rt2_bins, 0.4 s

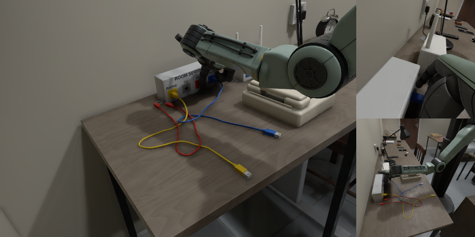R 198 -687 783, 5 -40 -91, -97 -23 5, 52, tips 17 7 148, 19 103 150, 8 53 90, -13 49 79. Base. Camera 542 133 1172, -20 -84 -51, -95 29 -11

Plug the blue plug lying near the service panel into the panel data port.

0 138 145 151 125 129 132 149 129 128 128 128 128 128 128 128 128 128 128 128 128 128 128
